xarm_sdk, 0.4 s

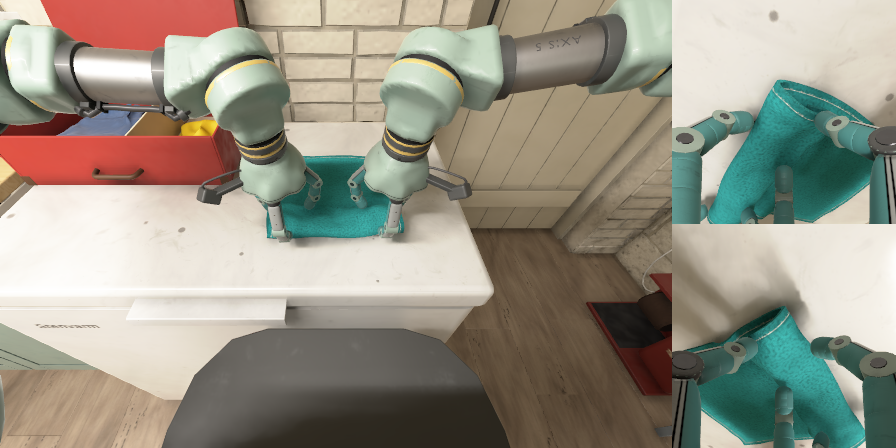R 450 -78 46, 18 6 -98, -51 86 -5, 54, tips 0 -35 146, 30 18 147, -30 17 147. L 444 82 47, 19 -5 -98, 48 88 5, 62, tips 0 39 147, 34 -20 147, -34 -20 147. Base. Head 0 48. Camera 104 0 400, 67 0 -75, 0 -100 0
right.set_servo_cartesian([449.9, -78.4, 46.2, -177.3, 10.8, -148.5])
right.set_gripper_position(322)
right.move_thumb(0.0, -34.7, 146.4)
right.move_index(30.3, 17.6, 147.0)
right.move_middle(-30.3, 17.5, 146.9)
left.set_servo_cartesian([443.7, 82.1, 47.3, 177.3, 10.8, 150.9])
left.set_gripper_position(371)
left.move_thumb(0.0, 39.1, 146.9)
left.move_index(33.5, -19.5, 147.1)
left.move_middle(-33.9, -19.7, 147.1)
base.move(0.0, 0.0, 0.0)
head.move(0.0, 48.0)

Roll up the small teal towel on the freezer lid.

right.set_servo_cartesian([449.8, -78.7, 22.8, -177.3, 10.9, -148.5])
right.set_gripper_position(321)
right.move_thumb(0.0, -35.3, 147.2)
right.move_index(29.9, 17.6, 146.9)
right.move_middle(-29.8, 17.4, 146.9)
left.set_servo_cartesian([444.0, 82.0, 23.4, 177.3, 10.9, 150.8])
left.set_gripper_position(373)
left.move_thumb(0.0, 38.8, 146.9)
left.move_index(33.1, -19.5, 147.1)
left.move_middle(-34.2, -19.7, 147.1)
base.move(0.0, -0.1, 0.0)
